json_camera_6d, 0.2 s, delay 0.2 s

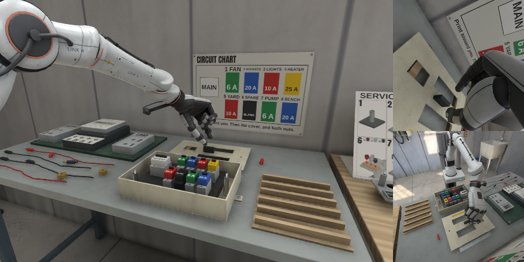R 39 26 878, 50 85 14, 38 -36 85, 24, tips 21 34 177, 22 98 178, 8 62 105, -14 57 94, -30 55 85. Base. Camera 1189, -1 -95 -30
{"arm": {"position": [0.039, 0.026, 0.878], "rotation": [-0.775, 0.371, 0.511, 0.385, -0.364, 0.848], "gripper": 0.024, "thumb": [0.021, 0.034, 0.177], "index": [0.022, 0.098, 0.178], "middle": [0.008, 0.062, 0.105], "ring": [-0.014, 0.057, 0.094], "little": [-0.030, 0.055, 0.085]}, "base": [0.000, 0.000, 0.000]}

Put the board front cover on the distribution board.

{"arm": {"position": [0.041, 0.037, 0.881], "rotation": [-0.775, 0.371, 0.511, 0.380, -0.372, 0.847], "gripper": 0.022, "thumb": [0.021, 0.037, 0.177], "index": [0.022, 0.098, 0.178], "middle": [0.008, 0.062, 0.105], "ring": [-0.014, 0.057, 0.094], "little": [-0.029, 0.055, 0.084]}, "base": [0.000, 0.000, 0.000]}
